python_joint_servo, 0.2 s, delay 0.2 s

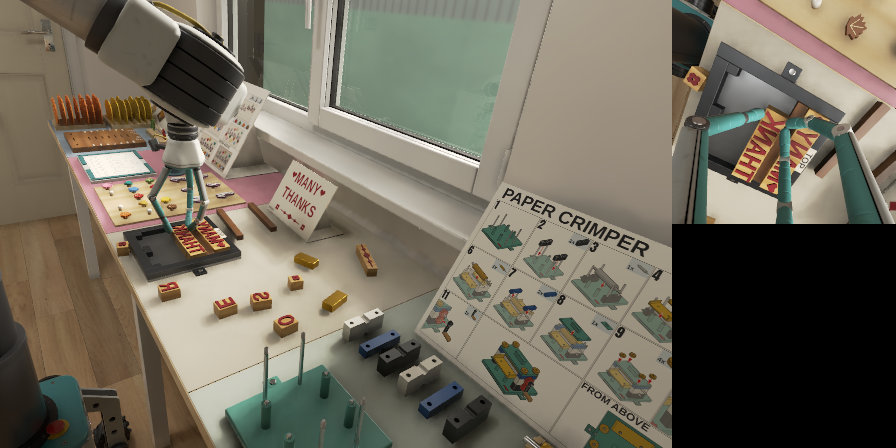R joints 56 22 -87 88 -120 79 -112, 414 15 34, -3 0 -100, 100 -1 -3, 23, tips 0 -37 200, 7 5 200, -7 5 200. Torso joints 477. Base. Camera 140 -860 495, 56 70 -44, 80 -59 9
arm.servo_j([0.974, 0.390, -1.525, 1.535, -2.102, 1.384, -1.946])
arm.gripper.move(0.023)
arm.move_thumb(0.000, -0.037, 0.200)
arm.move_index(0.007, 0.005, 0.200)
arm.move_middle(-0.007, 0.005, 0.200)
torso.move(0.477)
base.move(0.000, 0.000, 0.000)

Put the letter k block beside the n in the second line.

arm.servo_j([0.971, 0.390, -1.526, 1.528, -2.105, 1.378, -1.950])
arm.gripper.move(0.009)
arm.move_thumb(0.000, -0.024, 0.198)
arm.move_index(0.004, -0.003, 0.197)
arm.move_middle(-0.003, -0.003, 0.198)
